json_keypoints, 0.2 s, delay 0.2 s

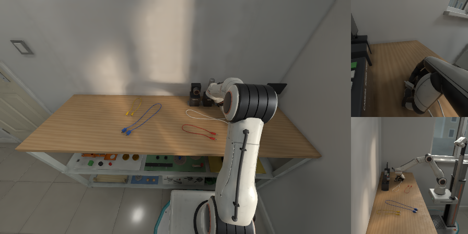R 643 -242 1, 34 -31 -89, -69 -73 -1, 13, tips 24 42 155, 25 91 156, 9 62 103, -14 57 89, -31 56 80. Base. Camera 23 159 614, 71 2 -71, 3 -100 0
{"arm": {"points": [602.7, -204.9, 107.5, 654.6, -229.9, 1.0, 632.2, -253.6, 0.6], "thumb": [24.3, 42.4, 154.6], "index": [25.1, 90.7, 156.3], "middle": [9.2, 62.0, 103.0], "ring": [-13.8, 57.2, 89.1], "little": [-30.6, 56.5, 80.0]}, "base": [0.0, 0.0, 0.000]}

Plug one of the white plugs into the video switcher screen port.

{"arm": {"points": [603.3, -204.9, 117.2, 655.3, -229.7, 10.6, 632.8, -253.6, 10.2], "thumb": [24.6, 42.0, 154.7], "index": [24.7, 90.8, 156.1], "middle": [9.2, 62.0, 105.4], "ring": [-13.8, 57.4, 93.9], "little": [-30.7, 56.8, 83.0]}, "base": [-0.1, 0.2, 0.000]}
